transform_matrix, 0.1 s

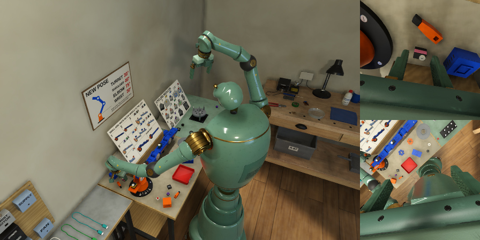R 302 33 718, 19 0 -98, 0 -100 0, 110. L 435 560 35, 12 -22 -97, 88 47 0, 42. Base. Camera -657 821 1354, 65 -44 -62, -56 -83 -1
right matrix: 0.981 0.000 0.193 0.302 -0.001 -1.000 0.002 0.033 0.193 -0.002 -0.981 0.718; gripper: 0.110
left matrix: -0.460 0.880 0.118 0.435 0.851 0.475 -0.223 0.560 -0.252 -0.002 -0.968 0.035; gripper: 0.042
base: 0.000 0.000 0.000

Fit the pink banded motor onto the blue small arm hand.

right matrix: 0.981 0.000 0.193 0.302 -0.001 -1.000 0.003 0.033 0.193 -0.003 -0.981 0.718
left matrix: -0.458 0.880 0.124 0.437 0.853 0.474 -0.216 0.558 -0.249 0.006 -0.968 0.025
